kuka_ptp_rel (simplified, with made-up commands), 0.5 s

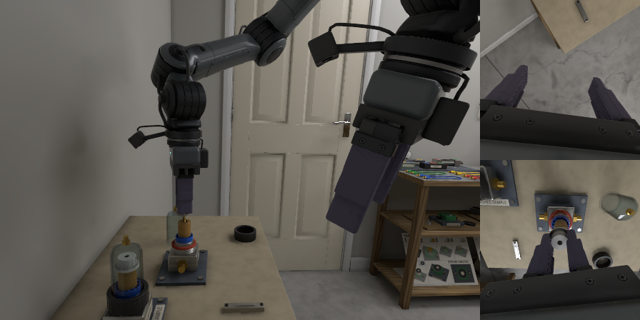R joints 37 29 -67 78 -69 -41 -72, 414 -172 142, 0 0 -100, 22 -98 0, 24. L joints -37 18 -35 134 36 -77 138, 202 116 253, 19 -17 -97, -67 -74 0, 94. Torso joints 664. Base. Camera 352 384 344, -9 -98 -19, -100 8 4

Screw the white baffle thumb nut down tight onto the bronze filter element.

R: PTP_REL {A1 -0.39, A2 0.07, A3 -0.35, A4 -0.46, A5 1.18, A6 0.09, A7 -0.89}
R: GRIP(17.8)
